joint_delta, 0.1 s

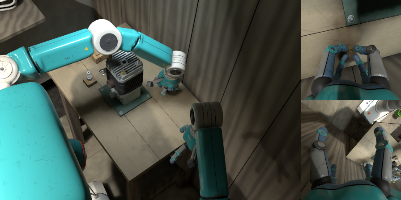R joints 88 46 -50 95 97 -112 -21, 454 -160 318, 0 0 -100, -1 100 0, 126, tips 0 -73 123, 72 0 123, 0 72 123, -72 0 123. L joints 99 22 -135 52 -46 59 167, 578 218 33, -4 18 -98, -71 69 15, 21, tips 0 18 123, 17 0 122, 0 -17 122, -17 0 122. Torso joints 426. Base. Camera 94 -497 1399, 26 43 -86, 89 -45 4

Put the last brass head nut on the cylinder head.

Rm500500500 L482487498480493499489494t500496501i497500501m500503500r503500500
